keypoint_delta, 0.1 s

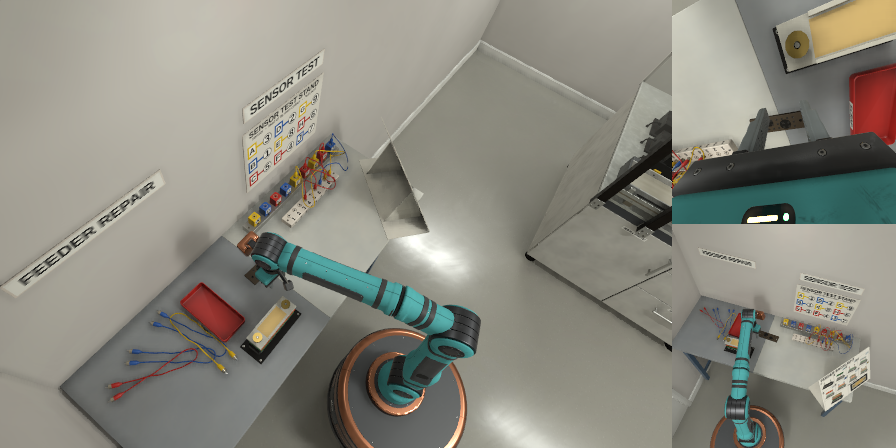R -20 1182 488, 9 99 5, -64 9 -76, 44. Camera 1339, 13 85 51, 99 -15 0

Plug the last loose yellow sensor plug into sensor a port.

R436526443514501472517493469
